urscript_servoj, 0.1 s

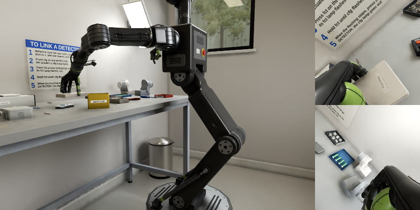R joints 85 82 -57 116 87 -81 23, 428 -355 1121, 0 0 -100, 98 19 0, 0, tips 21 44 81, 18 48 125, 6 43 74, -10 40 66, -22 38 60. L joints 85 62 -97 91 66 -46 35, 570 340 914, 0 0 -100, -100 9 0, 84, tips 16 3 125, 21 -97 126, 4 -96 125, -13 -96 122, -28 -94 107. Torso joints 427. Base. Camera -474 1201 988, 49 -86 -12, -87 -49 -1
servoj([1.4753, 1.4319, -0.9993, 2.0297, 1.5103, -1.4073, 0.4090]) # right
rq_move(255) # right
set_thumb([0.021, 0.044, 0.081]) # right
set_index([0.018, 0.048, 0.125]) # right
set_middle([0.006, 0.043, 0.074]) # right
set_ring([-0.010, 0.040, 0.066]) # right
set_little([-0.022, 0.038, 0.060]) # right
servoj([1.4782, 1.0794, -1.6872, 1.5950, 1.1553, -0.8073, 0.6145]) # left
rq_move(32) # left
set_thumb([0.016, 0.003, 0.125]) # left
set_index([0.021, -0.097, 0.126]) # left
set_middle([0.004, -0.096, 0.125]) # left
set_ring([-0.013, -0.096, 0.122]) # left
set_little([-0.028, -0.094, 0.107]) # left
set_torso([0.427])
set_base([0.000, 0.000, 0.0000])

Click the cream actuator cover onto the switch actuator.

servoj([1.4752, 1.4307, -0.9997, 2.0282, 1.5094, -1.4076, 0.4087]) # right
set_index([0.018, 0.047, 0.124]) # right
set_middle([0.006, 0.043, 0.075]) # right
set_ring([-0.010, 0.040, 0.067]) # right
servoj([1.4784, 1.1023, -1.6674, 1.6356, 1.3613, -0.7610, 0.2639]) # left
rq_move(71) # left
set_thumb([0.014, -0.030, 0.125]) # left
set_index([0.021, -0.081, 0.128]) # left
set_middle([0.004, -0.083, 0.125]) # left
set_ring([-0.012, -0.090, 0.122]) # left
set_little([-0.028, -0.094, 0.108]) # left
set_base([0.000, 0.000, -0.0001])
